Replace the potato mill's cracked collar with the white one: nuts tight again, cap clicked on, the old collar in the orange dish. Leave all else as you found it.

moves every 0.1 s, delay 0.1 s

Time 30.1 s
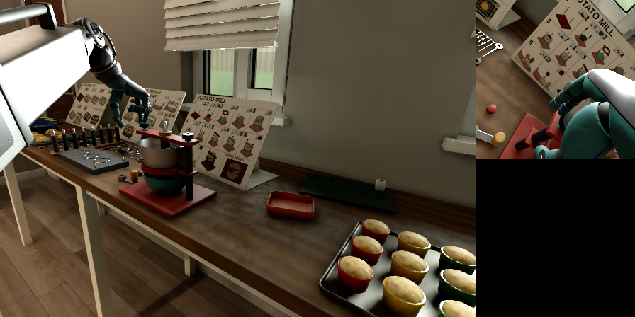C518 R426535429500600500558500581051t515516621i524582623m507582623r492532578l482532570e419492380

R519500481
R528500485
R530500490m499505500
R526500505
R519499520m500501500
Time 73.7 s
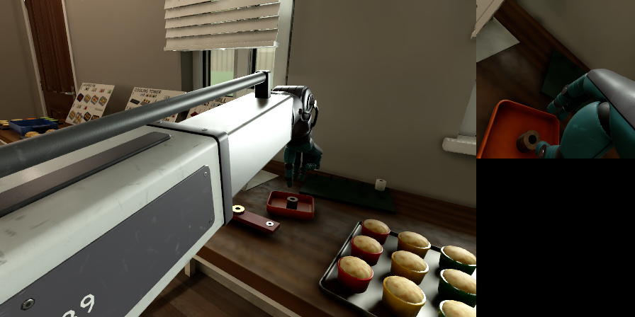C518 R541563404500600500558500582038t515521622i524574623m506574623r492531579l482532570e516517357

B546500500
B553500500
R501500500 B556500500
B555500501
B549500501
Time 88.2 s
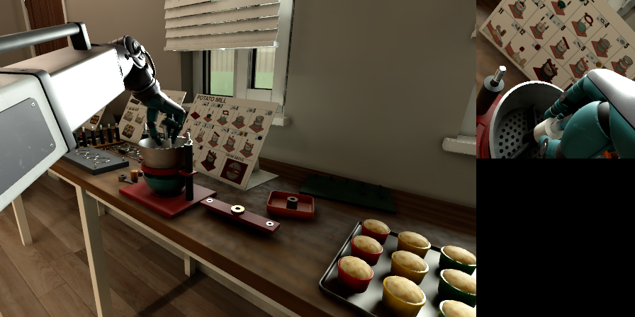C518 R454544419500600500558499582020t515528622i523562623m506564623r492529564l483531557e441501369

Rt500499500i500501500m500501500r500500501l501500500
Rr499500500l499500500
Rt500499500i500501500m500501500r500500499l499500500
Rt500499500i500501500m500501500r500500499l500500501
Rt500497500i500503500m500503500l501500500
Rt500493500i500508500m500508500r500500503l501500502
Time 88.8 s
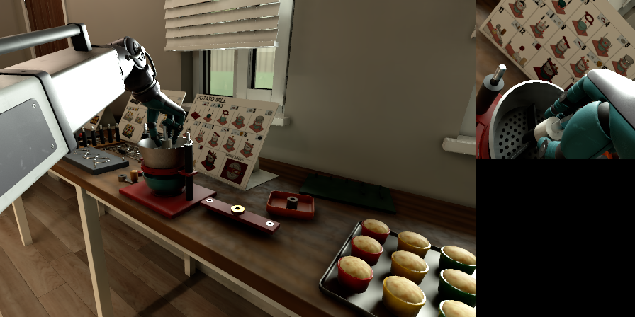C518 R454545419500600500558500582024t515526622i524564623m506565623r492529564l482531557e441501369

Ri500510500m500508500l501499506
Rt500497500i500508500r499501509l500500506
Ri500504499l500501510
Rt500501500i500501499
R501497500t500502500i500499500m500499500r500501503l500501505
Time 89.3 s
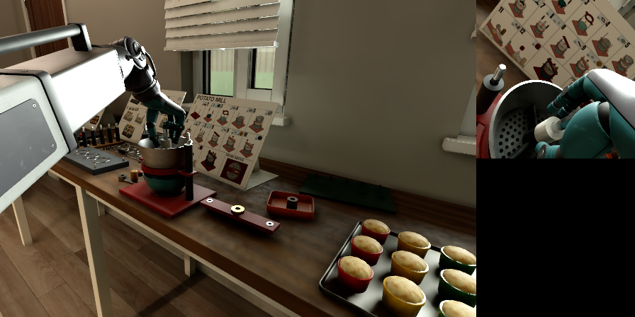C518 R454545419500600500558500582039t515520622i524574623m506574623r492530573l483531565e441501369

R501488500t500498500i500502500m500503500r500501503l500502504
R501476500t500494500i500506500m500506500l500501502
R502464500r500501502l500501502
R506459497l500500502
R520469489
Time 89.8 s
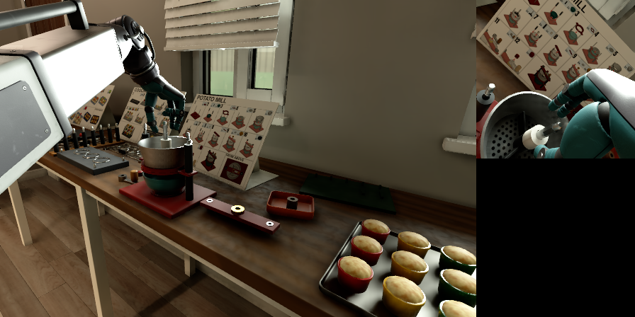C518 R454533418500600500558500582048t515516622i524579623m506579623r492531578l482532569e441493369

R534485481
R541497476
R543504475
R543511475
R542516476
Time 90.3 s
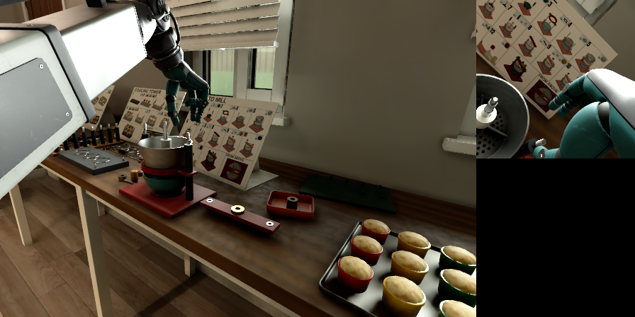C518 R472528407500600500558500582050t515515622i524580623m506580623r492532578l482532570e455487360

R540522478
R537528480
R532534482
R528538484
R526541485
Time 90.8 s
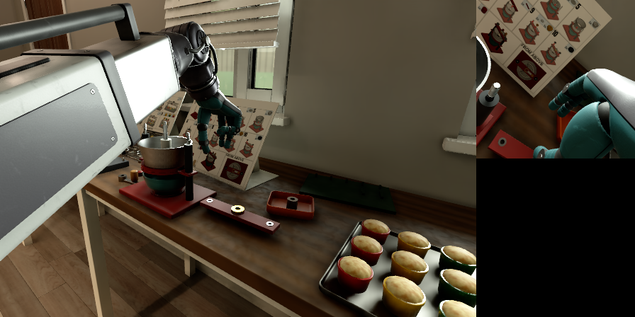C518 R491543395500600500558500582050t515515622i524580623m506580623r492532578l482532570e471499348

R525541486500501500500
R524540487
R520537489
R514530492
R508522496
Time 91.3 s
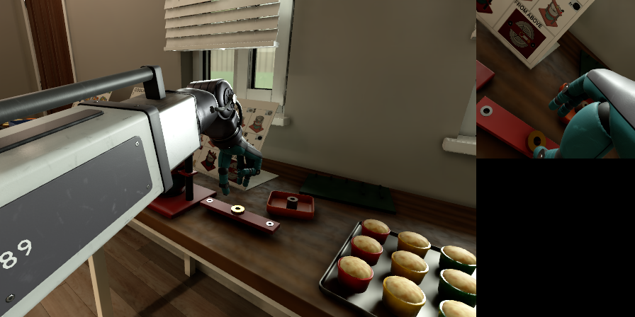C518 R503564388499600500558500581050t515515622i524580623m506580623r492532578l482532570e480517340

R504512498
R501504500
hold
R501500500
R501502500
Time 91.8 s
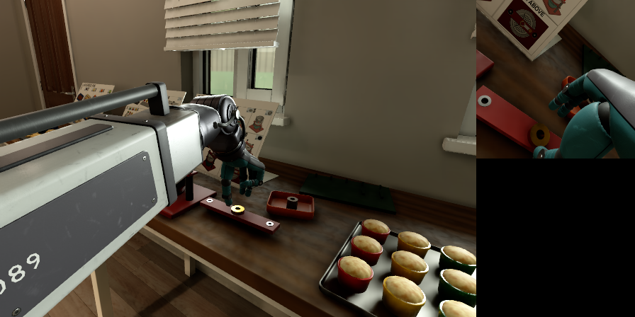C518 R504569387500600500558500581050t515515622i524580623m506580623r492532578l482532570e481522339

R501512499500499500500
R501523499500498500500
R502525499
R501520499
R501511500
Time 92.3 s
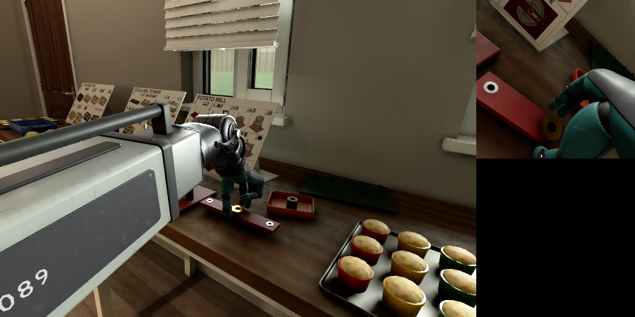C518 R504578386500600500557500582050t515515622i524580623m506580623r492532578l482532570e482528338

hold
hold
hold
Rt500505500i500497500m500496500
Rt500506500i500496500m500494500
Ri500496500m500494500
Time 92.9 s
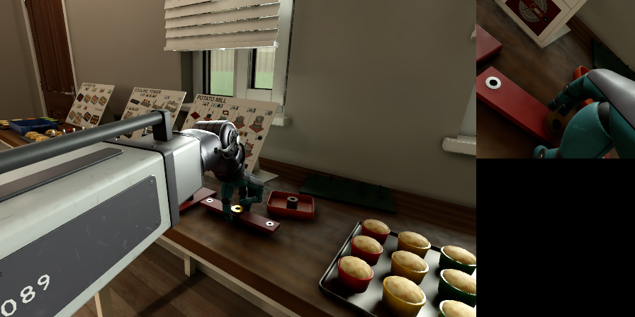C518 R504579386500600500557500582046t515517622i524578623m506578623r492532578l482532570e482531338

Ri500495500m500494500
Rt500502500i500494500m500494500
Rt500503500i500494500m500499500
Rt500504500i500494500m500500499
Rt500505499i500496500m500495499
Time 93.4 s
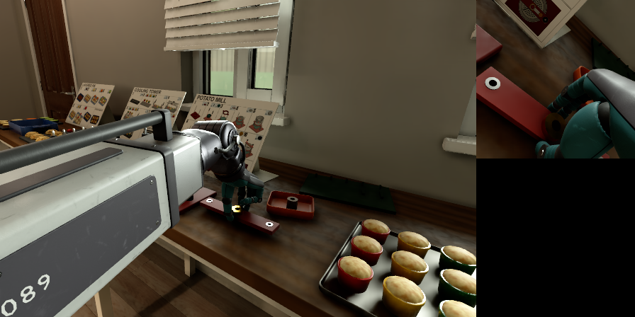C518 R504579386500600500557500582036t516521622i524572623m506572624r492532578l482532570e482531338

Rt501517495i499491498m499489497r500499496l501500497
Rt502527490i498485496m499484495l502499496
Rt503530489i498484496m499484494r500499496
Rt503530489i498483496m500483494r500499496l502499496
Rr500499496l501499496
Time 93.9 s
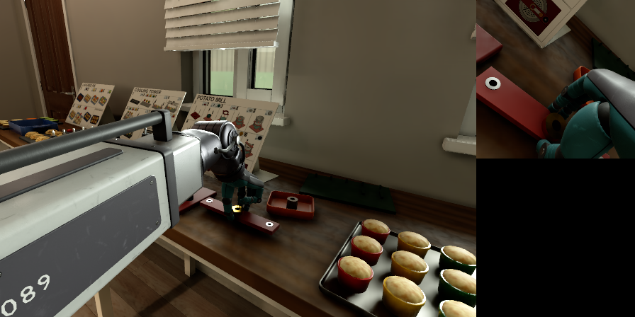C518 R504579386500600500557500582032t515523622i523570623m506570623r492531575l483531566e482531338

Rr500499496l501499496
Rr500499496l501499496
Rl501499501
hold
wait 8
R501490500
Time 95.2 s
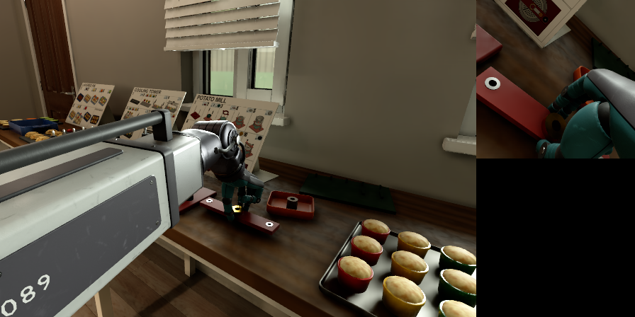C518 R504579386500600500557500582032t515523622i523570623m507570623r492529571l484529562e482531338

R501479501
R503468504
R505459508
R509455515
R512455522
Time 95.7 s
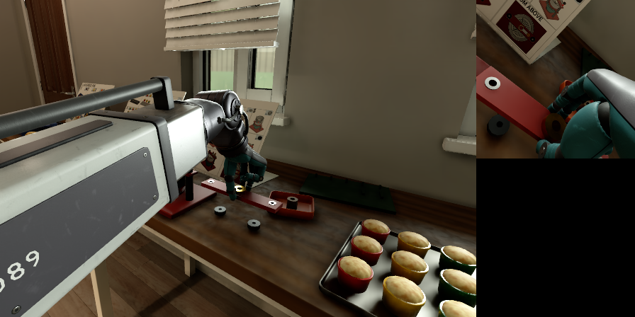C518 R505564389500600500557500582032t515523622i523570623m507570623r492529571l484529563e483520340

R514456526
R515457527
R515457527
R515457527
R514457528
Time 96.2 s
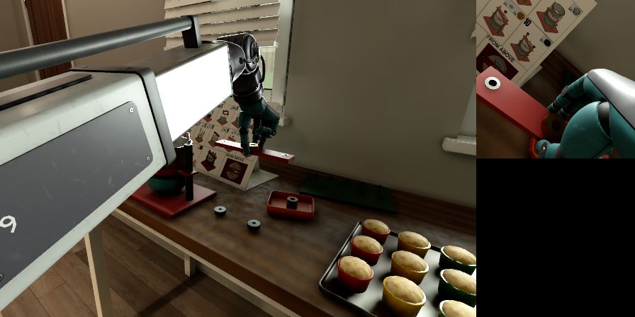C518 R513541403500600500557500582032t515523622i523570623m507570623r492529571l484529563e490500354

R511458530
R502461532
R491466534
R476477534
R465486533
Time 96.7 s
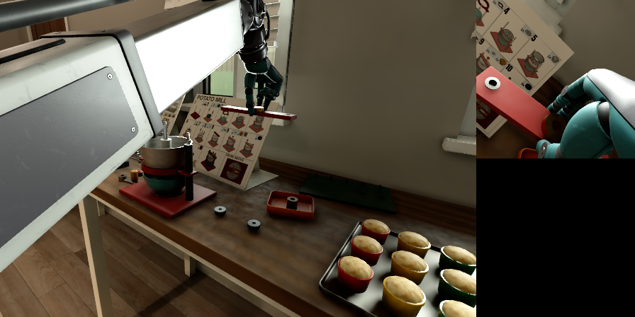C518 R514521420500600500557500582032t515523622i523570623m507570623r492529571l484529563e494481371

R458494529
R455498525
R453500518500501500500
R451499510
R450499499
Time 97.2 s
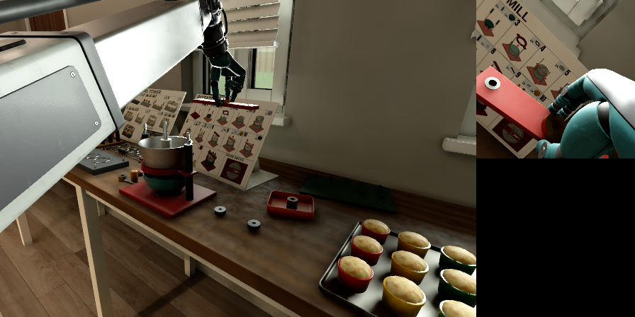C518 R490519434500600499558500582032t515523622i523570623m507570623r492529571l484529563e475477386

R451499488
R453499480
R455499476
R457500475
R462501477
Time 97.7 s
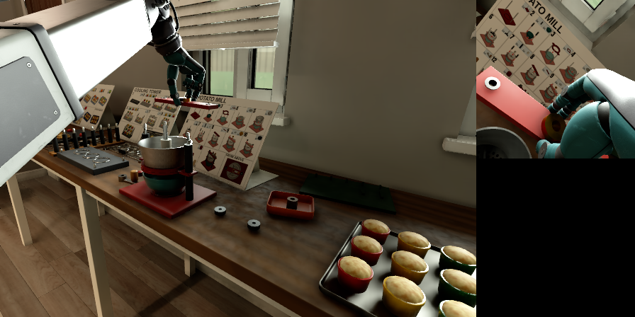C518 R463519427501600500558499582032t515523622i523570623m507570623r492529571l484529563e451478380

R473506484
R485511491
R494508496
hold
hold
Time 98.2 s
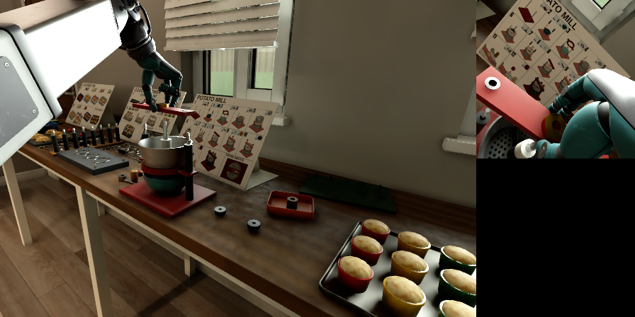C518 R452522421500600500558500582032t515523622i523570623m507570623r492529571l484529563e440482372

hold
R504506497
R506512495
R506514494
R505514495
R504515497
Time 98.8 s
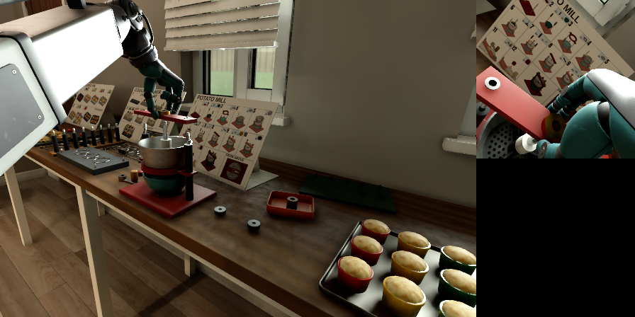C518 R454528419500600500558500582032t515523622i523570623m507570623r492529571l484529563e441485371

R503515499
R502512500
R501509500
hold
R501501499
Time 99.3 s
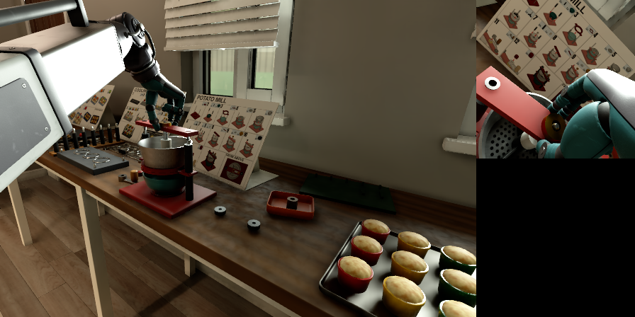C518 R454535418500600500558500582032t515523622i523570623m507570623r492529571l484529563e442492369

hold
R501499500
R501500500
R501505500
R501509500
R502508501
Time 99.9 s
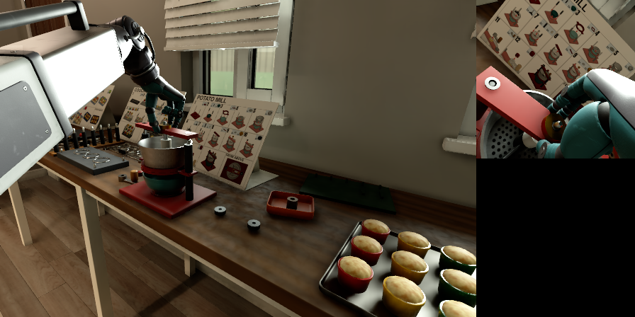C518 R454536418500600500558500582032t515523622i523570623m507570623r492529571l484529563e441493369

R502503502
R501500501
R500500500
R500500499
R501499498
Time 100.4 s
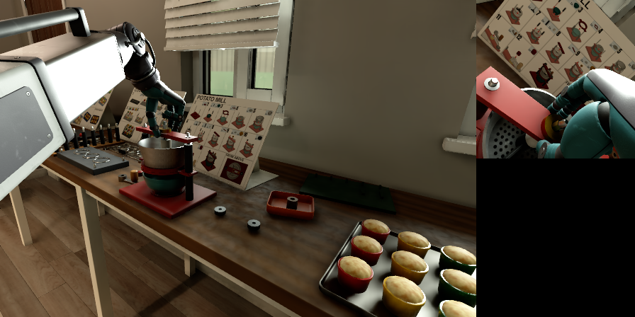C518 R454539419500600500558500582032t515522622i523570623m507570623r492529571l484529563e441496370

R502499498
R503500499
R503500500
R502500501
R501501501
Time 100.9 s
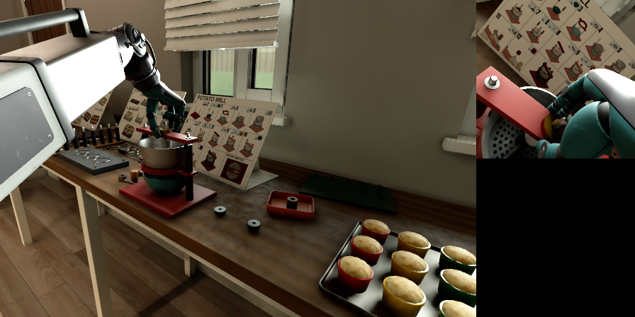C518 R454539418500600500558500582032t516522622i524570623m507570623r492529571l484529563e442496369

R500503500
R500503500
R501503500
hold
hold
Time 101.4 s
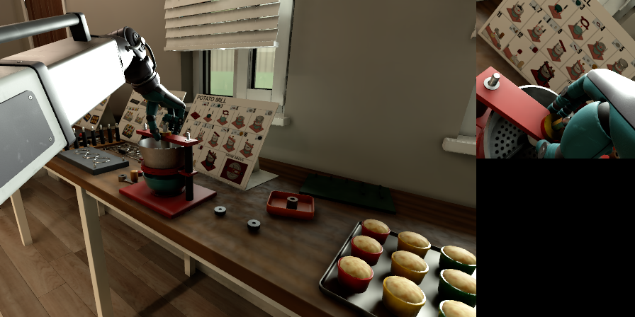C518 R454541418500600500558500582032t516522622i523570623m507570623r492529571l484529563e441497369

R501500500
hold
R501501500t502523493i499488498m499488496l500500501
Rt500508498i500496499m500496499r500500499
Rt500499500i500501500m500501500r500500501l501500500
Rr500500501l501500500
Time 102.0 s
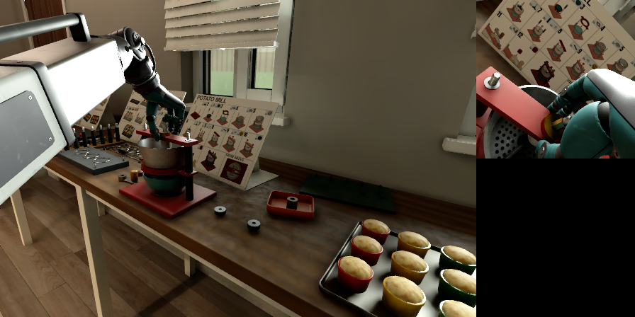C518 R454541418500600500558500582033t516522622i524570623m507570623r492529571l483529563e441498369

Rm500501500r500500499
Rt500499500i500501500m500501500r500500499
Rt500497500i500503500m500503500
Rt500494500i500507500m500507500r500501502l500501502
Rt500494500i500509500m500508500r499501503l499502505
Rt500496500i500505500r499502504l499502505
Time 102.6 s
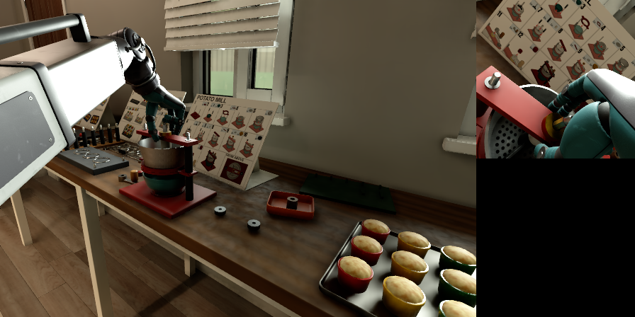C518 R454541418500600500558500582045t516517622i524576623m507576623r492530572l483529563e441498369

Rt500499500i500502500r499501503
R502496500t500504500i500498500m499497500r499501503l500502505
R502485500t500506499m499496499r500500502
R503474499t501516497i499493500m499491498r500499498l500501500
R510465494t499501500i500498500m500499500r500500501l500501501
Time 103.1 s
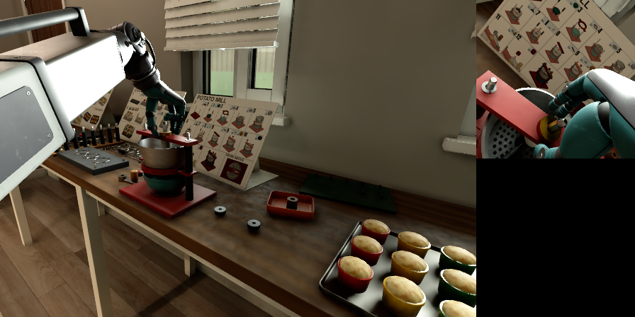C518 R454537418500600500558500582044t516519622i524578623m506577623r491531578l482531570e442496369

R520464488t500506499i500495500m500495499r500500498l500501500
R533476481t499493501i500502500m500503501r500501501l500501502
R544492475
R547503472
R547508472
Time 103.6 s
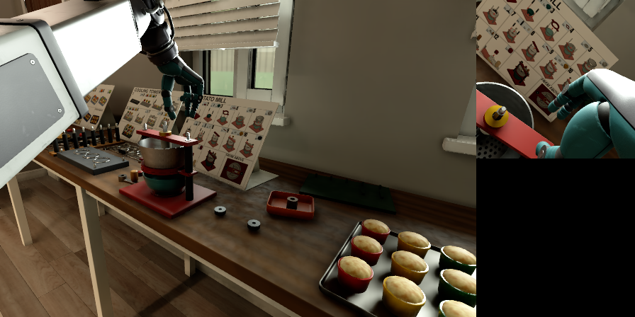C518 R469525409500600500558500582042t515519622i523576623m506576623r491532578l482532570e452484362

R545516474
R542524476500501500500
R538532478
R536537479
R534539480
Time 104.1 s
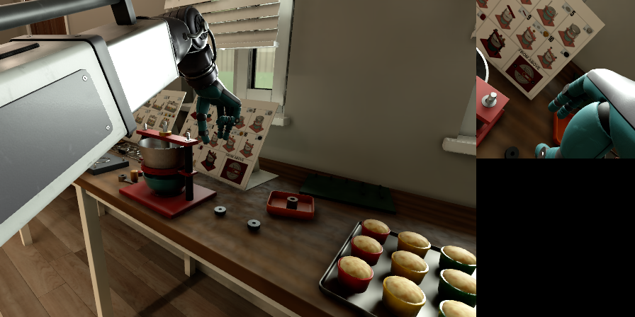C518 R491537394499600500558500581043t515518622i523577623m506577623r491532578l482532570e470494348

R533539481
R532540481
R532540482
R530540483
R526538485
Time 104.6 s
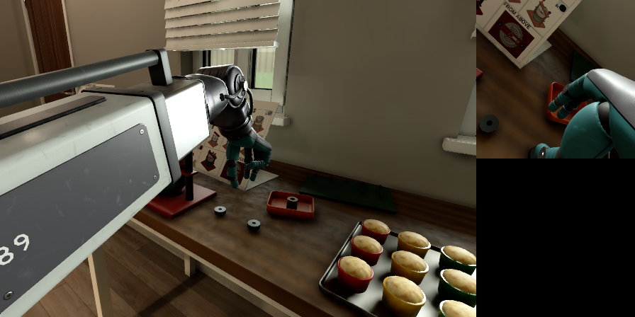C518 R508559384499600500558500581043t515518622i523577623m506577623r491532578l482532570e484512337

R517532490
R509525495
R504513498
hold
hold
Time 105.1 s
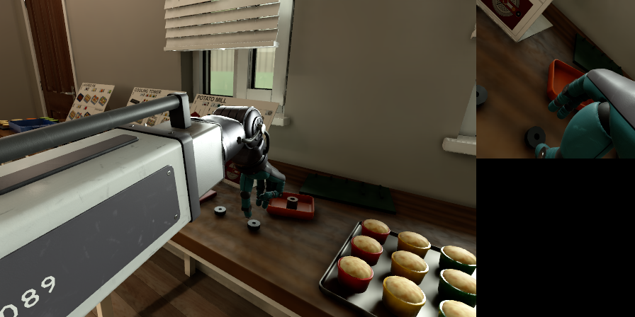C518 R514572379499600500558500581043t515518622i523577623m506577623r491532578l482532570e490525333

hold
hold
R500512499
R500522497
R500524498
R501519499
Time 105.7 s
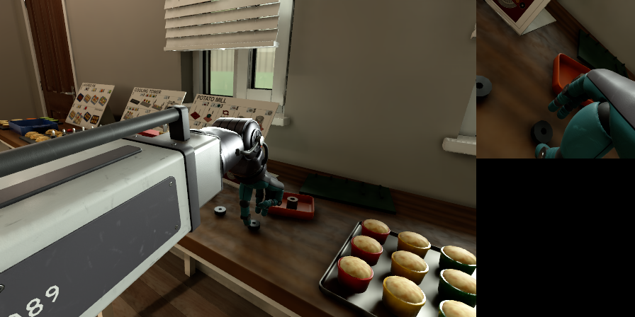C518 R514578379500600500558500581043t515518622i523577623m506577623r491532578l482532570e489529332

R501511500
hold
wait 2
Rt500504500i500496500m500496500
Rt500506500i500494500m500494500
hold
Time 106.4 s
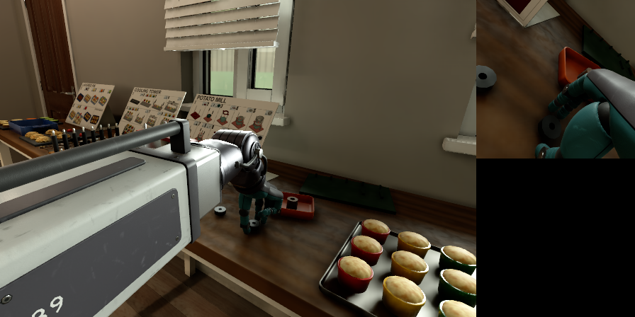C518 R514582379500600500558500581042t515519622i523576623m506576623r491532578l482532570e489533332

Rt500504500i500494500m500494500
Rt500503500i500494500m500494500
Rt500503500i500494500m500494500
Rt500504500i500494500m500494500
Rt500504500i500494499m500494500
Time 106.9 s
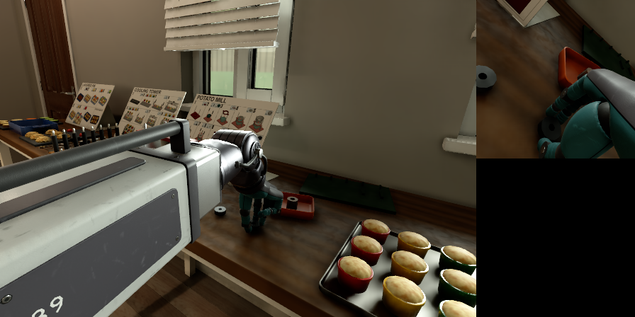C518 R514582379500600500558500581026t515525622i523567623m506566623r491532578l482532570e489533332

Rt500501500i500498500m500499500
Rt501507498i500496499m500497498r500499498l501500500
Rt502514496i499494499m500495497r500499496l501499496
Rt502517495i499492498m500493497l502499496
R501494500t502515495r500499496l502499496
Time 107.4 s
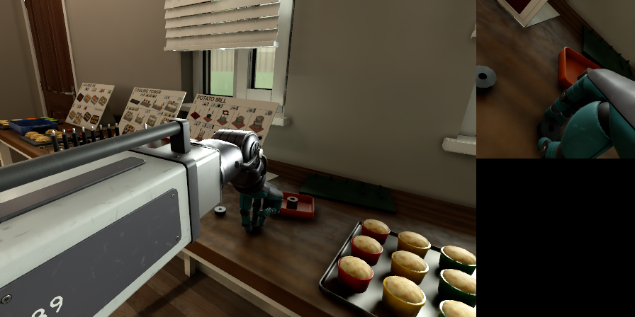C518 R514582379500600500558500581023t515526622i524564623m506563623r491531577l482532569e489533332

R501483500t501516495i499490498m500492497r500499496l502500496
R499471501r500499496l501499496
R496461503i498490498r500499496l501499496
R490457507t502515495m499492497r500499496l500499496
R484457511
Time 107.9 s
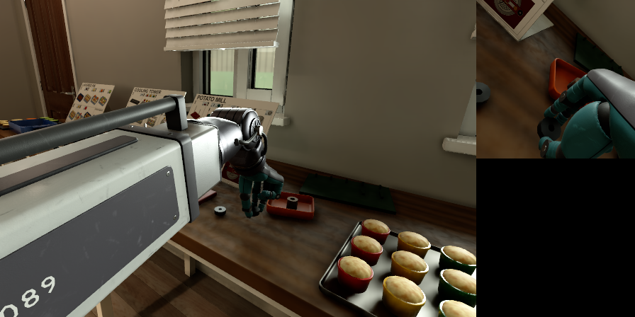C518 R513570379500600500558500581021t514527622i524563623m507563623r492530572l484530562e488523332

R479459513t503516495r500499496l500500498
R475460515500500500500t504516495i499492498r500499496l501501498
R474462516
R473463517t503517495r500500496l500501499
R472465518
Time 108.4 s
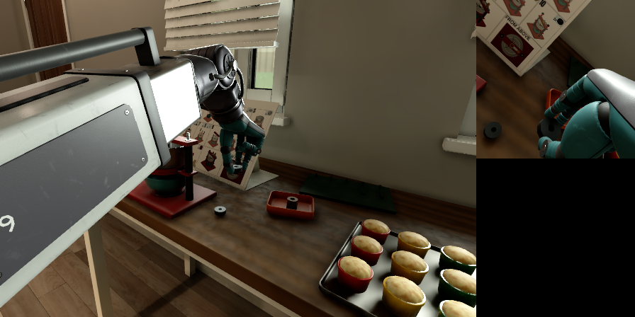C518 R501548387500600500558500581021t515527622i524564623m506562623r492528567l484531558e479505339

R470466519
R469467519
R468469520
R469471519
R470473518
